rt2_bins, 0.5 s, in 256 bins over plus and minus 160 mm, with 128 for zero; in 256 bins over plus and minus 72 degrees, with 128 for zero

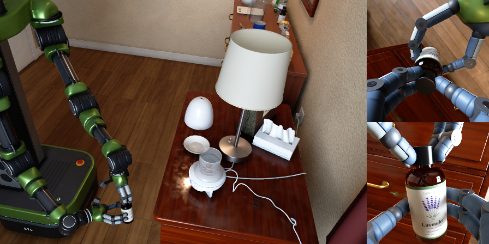R 574 -276 471, 98 17 9, 14 -95 28, 40, tips 0 -29 145, 12 28 146, -12 28 146. L 568 -257 535, 25 -25 -94, -64 68 -35, 16, tips 0 16 143, 12 -15 145, -12 -18 146. Camera 865 -999 1596, -8 78 -62, 98 16 7

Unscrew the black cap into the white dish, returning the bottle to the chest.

0 128 128 128 128 128 128 204 128 128 128 128 128 128 128 128 128 128 128 128 117 160 222 253 128 128 128 128 128 128 128 128 128
